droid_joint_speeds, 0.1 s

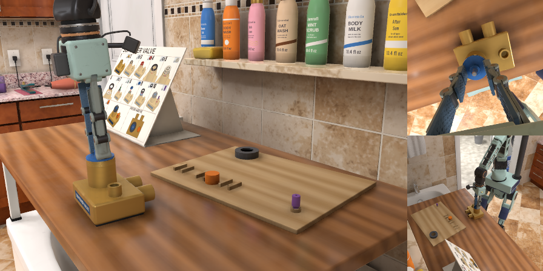R joints -35 18 -32 118 11 43 27, 451 43 116, 7 -3 -100, -50 -86 -1, 34. Torso joints 341. Base. Camera -39 -463 302, 83 49 -25, 50 -86 -2

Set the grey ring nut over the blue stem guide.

[-0.08, -0.24, -0.05, -0.08, -0.25, 0.18, -0.01, 0.75, -0.001, 0.000, 0.000, 0.00]
